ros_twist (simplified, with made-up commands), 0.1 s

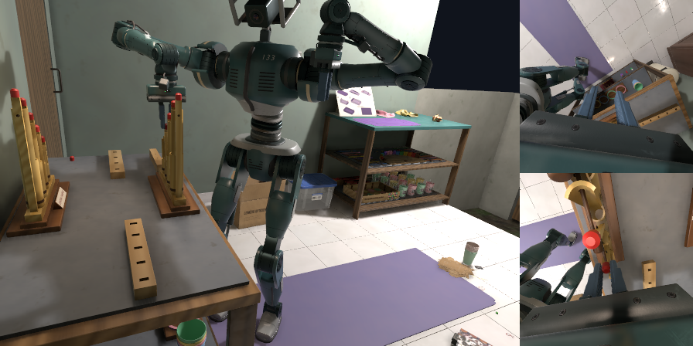R 399 -149 228, -1 0 -100, 75 -66 -1, 15. L 316 315 365, 0 0 -100, 100 2 0, 31. Base. Camera 1231 541 456, -87 -37 -33, -42 90 8

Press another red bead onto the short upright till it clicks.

right_twist: {linear: {x: 0.003, y: 0.003, z: -0.024}, angular: {x: 0.00, y: 0.00, z: 0.00}}
right_gripper: {position: 0.000}
left_twist: {linear: {x: 0.000, y: 0.000, z: 0.000}, angular: {x: 0.00, y: 0.00, z: 0.00}}
left_gripper: {position: 0.031}
cmd_vel: {linear: {x: 0.000, y: 0.000}, angular: {z: 0.00}}
